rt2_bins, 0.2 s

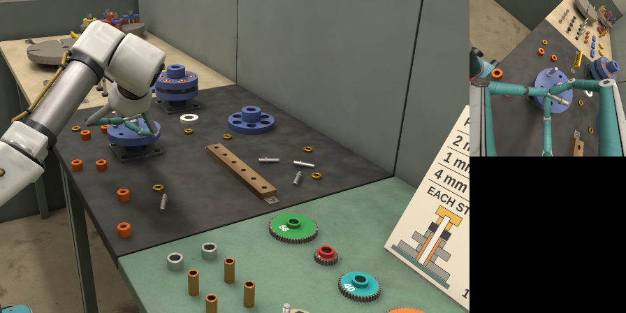R 399 -64 80, 8 74 -67, 99 2 14, 6, tips 0 -8 165, 9 5 166, -9 4 166. Base. Camera 101 -1110 524, 44 79 -44, 88 -48 1

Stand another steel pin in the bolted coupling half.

0 128 134 132 142 173 95 255 128 128 128 128 128 128 128 128 128 128 128 128
